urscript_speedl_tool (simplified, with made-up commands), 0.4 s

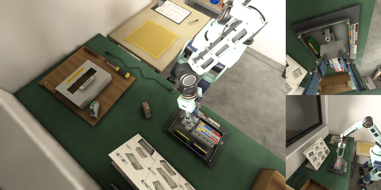R 284 641 178, 39 86 -32, 63 0 78, 43. Base. Camera 755, 5 91 42, 100 -6 0

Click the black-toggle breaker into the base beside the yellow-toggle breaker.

speedl(in_tool([-0.005, -0.002, 0.022, 0.00, 0.00, 0.00]), a=5)
rq_move(193)
set_base([0.000, 0.000, 0.000])
